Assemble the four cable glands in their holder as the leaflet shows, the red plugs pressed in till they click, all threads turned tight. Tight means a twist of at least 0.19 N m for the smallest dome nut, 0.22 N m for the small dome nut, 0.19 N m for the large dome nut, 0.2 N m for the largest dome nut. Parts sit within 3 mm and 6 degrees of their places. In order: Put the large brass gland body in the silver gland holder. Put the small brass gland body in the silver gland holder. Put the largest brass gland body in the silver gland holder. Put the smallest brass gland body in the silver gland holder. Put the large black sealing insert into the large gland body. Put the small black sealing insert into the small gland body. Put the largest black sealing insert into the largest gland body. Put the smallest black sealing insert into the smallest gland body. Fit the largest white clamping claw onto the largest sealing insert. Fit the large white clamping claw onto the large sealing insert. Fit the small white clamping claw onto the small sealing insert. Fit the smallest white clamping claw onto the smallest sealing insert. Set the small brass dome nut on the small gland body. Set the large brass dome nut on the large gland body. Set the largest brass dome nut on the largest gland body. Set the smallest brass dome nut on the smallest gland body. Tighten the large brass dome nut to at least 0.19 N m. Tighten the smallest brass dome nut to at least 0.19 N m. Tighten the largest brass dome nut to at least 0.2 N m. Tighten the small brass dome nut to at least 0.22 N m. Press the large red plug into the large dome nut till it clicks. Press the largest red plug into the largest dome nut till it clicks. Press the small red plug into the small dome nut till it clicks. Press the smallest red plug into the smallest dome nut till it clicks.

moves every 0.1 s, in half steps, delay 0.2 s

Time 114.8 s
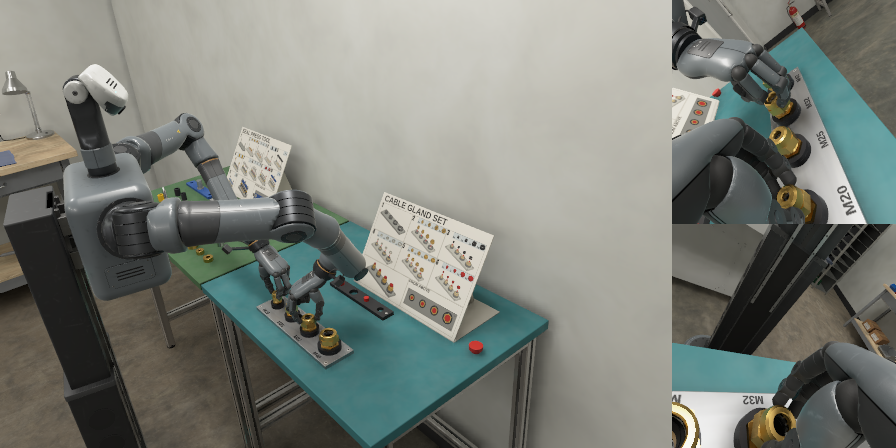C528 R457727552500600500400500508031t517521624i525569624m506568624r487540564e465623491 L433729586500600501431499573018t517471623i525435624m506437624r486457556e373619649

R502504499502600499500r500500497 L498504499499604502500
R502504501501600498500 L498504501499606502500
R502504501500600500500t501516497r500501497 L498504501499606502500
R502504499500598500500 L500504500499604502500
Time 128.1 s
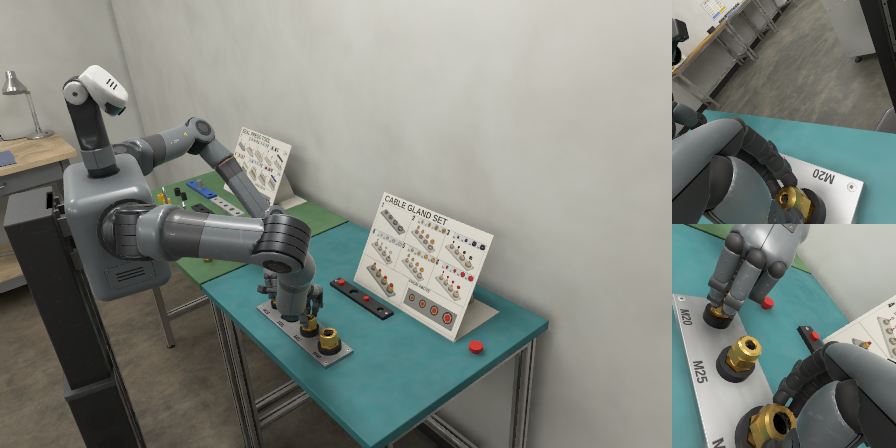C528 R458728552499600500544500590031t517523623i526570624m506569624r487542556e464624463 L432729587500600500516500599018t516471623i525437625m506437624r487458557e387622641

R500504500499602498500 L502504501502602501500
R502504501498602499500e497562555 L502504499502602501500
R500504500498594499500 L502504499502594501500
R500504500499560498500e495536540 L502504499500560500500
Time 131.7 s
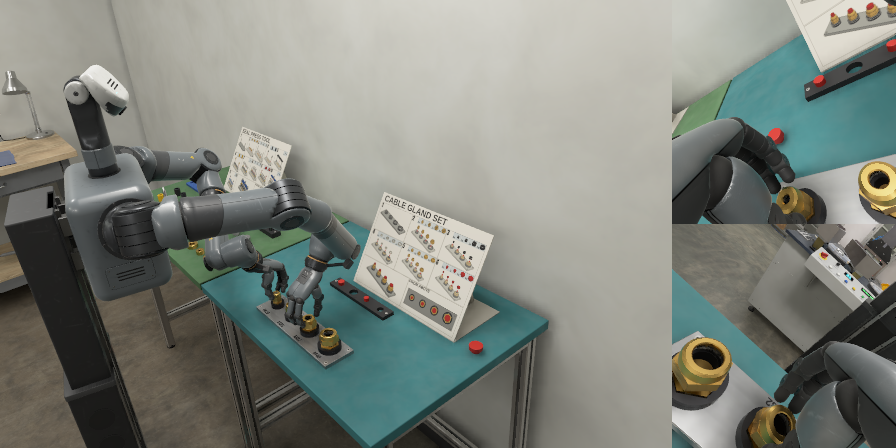C528 R458728552499600501430500429040t517518624i526575625m506575625r487540566e461623509 L433729586499600500454500411029t517476623i526430624m506430624r487460566e383644639

L501500498502500501500
hold
hold
R498500499t500503500i500498500m500497500 Lt500498500i500501500m500502500
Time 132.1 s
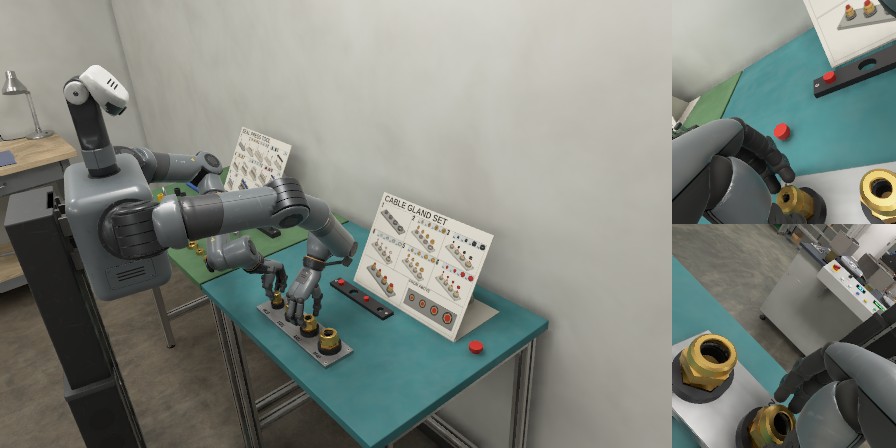C528 R458728552499600500433499426040t517518624i526575624m506575625r487540566e460623511 L433729586499600501457500409029t517476623i526430624m506430624r487460566e384646637

R496500499500502500500t500505500i500495500m500495500 L499502502500502500500t500496500i500503500m500504500
Rt500505500m500495500 Lm500504500
R500500500502506501500t500499500i500496500m500495500 L502500501500506500500t500497500i500503500m500504500
R500502500500518500500i500496500m500499500 L502500501500518500500t500500501i500503500m500504500
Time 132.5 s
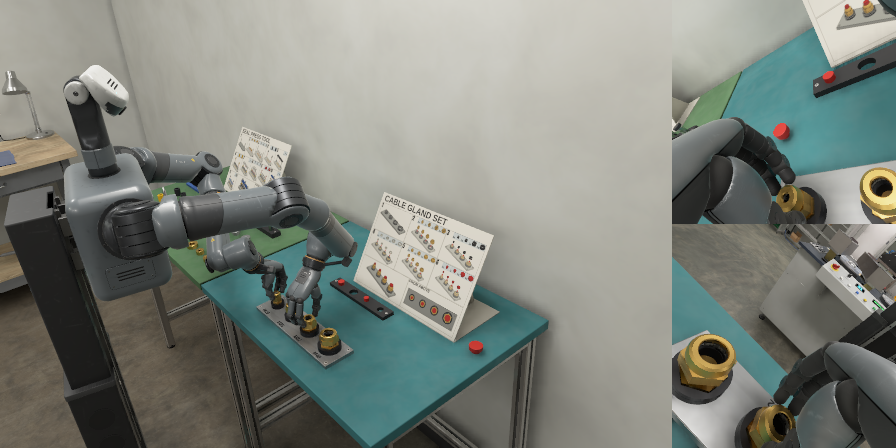C528 R458728552499600500433499426034t517521624i526572625m506571625r487540566e460623511 L433729586499600501457500410024t517473623i525432624m506433624r487460566e384646637

R498502499500536500500t500501500i500501500 L500500500500536500500t500502500i500504500m500504500e496472513
R500502500500564500500t501508499i500498500m500497499r500500499 L500502500500564500500t500497499i500499500m500500499
R501502498500588500500t501514498i500495499m500494498r500500497e519504441 L501502498498588499500t501490497i500501499m500501499r500500498e471442536
R501504498500598500500 L499502498498598499500t501484496i500504498m500504498r500500497e465434536
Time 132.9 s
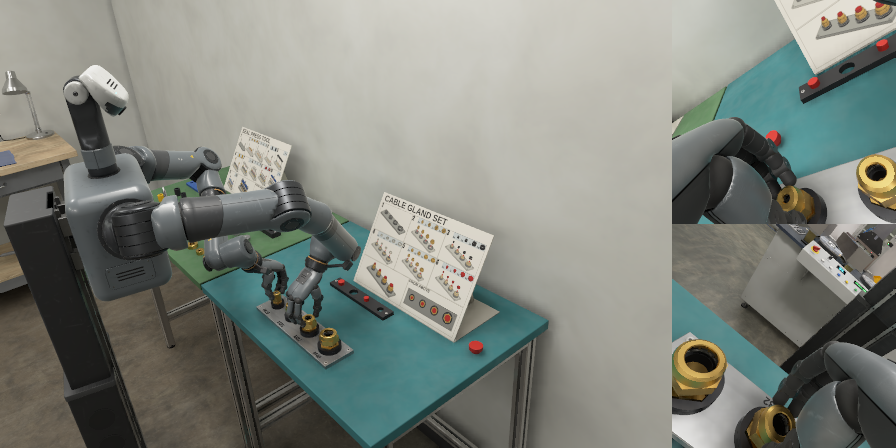C528 R457728552499600500419500442034t516520624i526570625m506570625r487540566e461623508 L433729586499600501439500421022t517474624i525435624m506437624r487460566e384643639

R498504499502600501500t502513497i499493498m500494498r500500497 L498502499498602499500t501485496i500506499m500506498r500500497
R500504500502602501500t502514497m500493498r500500497 L499502502498602499500r500500497e461438527
R500504500500602500500t502515496i499493498r500500497 L501502502500602500500m500507498r500500497
R500504500500600500500r500500497 L502502501500602500500r500500497
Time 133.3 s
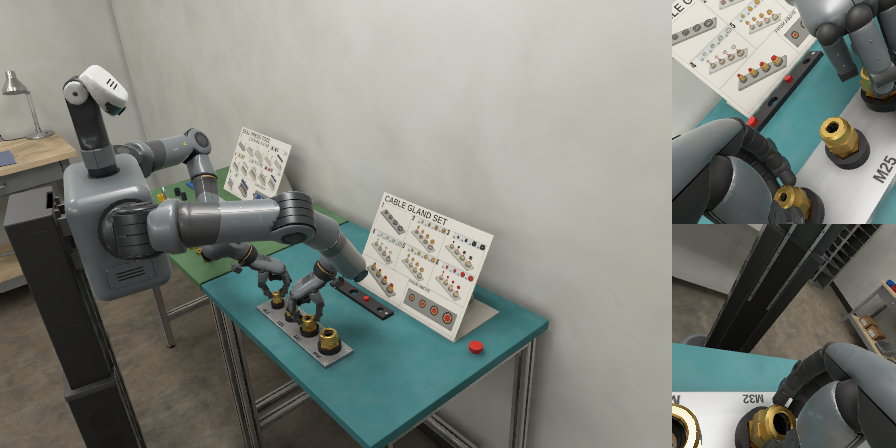C528 R458728552500600500401500511031t516522624i526569624m506569624r487540563e465623493 L432729586499600501402500482018t517470623i525435624m506436624r487460563e377630646

R500504500502602501500r500500497 L501502502498604501500r500500497
R501504498502602501500 L501502502498602501500
R501504498500602500500 L502502501498602501500r500499498
R500504500501602498500t502515497r500501499 L502502501499602502500e519512491
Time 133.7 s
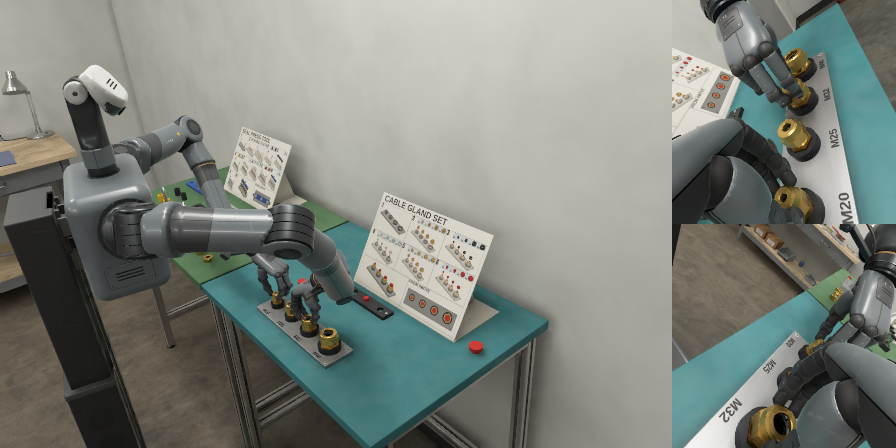C528 R458728553499600500436499576031t516522623i526569624m506568624r487540559e466622475 L432730586500600501417499555018t517470623i525436624m506436624r487460559e372620649

R500504500501602498500 L502502501500602500500
R501504498500602500500 L502502501499600502500r500499499
R501504498500602500500r500501499 L502502501499602502500
R501504498498602499500 L502502499499602502500e575510457
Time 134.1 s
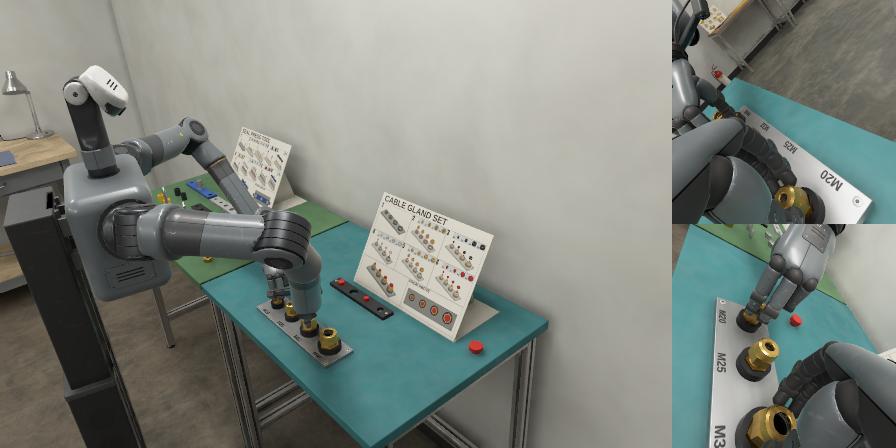C528 R458728553499600500506500600030t516522623i526569624m506568624r487541558e464620464 L432730586500600501478499597018t517470623i525436624m506436624r487459558e376622647

R501504498498602499500 L502502499499602502500
R501504498499600498500 L502504499499602502500
R501504498499600498500e500560546 L501502498499600502500
R501504498498600499500 L501502496501600502500
